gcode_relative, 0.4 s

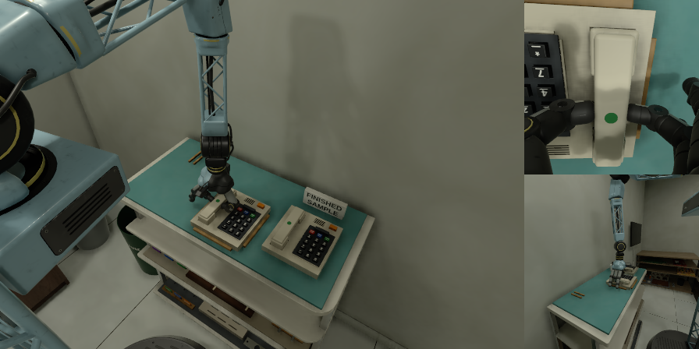R 558 -50 51, 1 5 -100, 19 98 5, 29, tips 0 -28 157, 30 95 176, 0 24 159, -30 95 177. Base. Camera -98 -452 896, 69 25 -68, 37 -93 3

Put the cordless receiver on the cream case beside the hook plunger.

G91 G1 X0.3 Y0.1 Z-0.5 A0.0 B0.0 C0.0 S44.3
M100 (thumb) 0.0 -23.1 6.0
M100 (index) 0.0 10.4 -4.5
M100 (middle) 0.0 31.6 11.3
M100 (ring) 0.0 9.5 -4.6
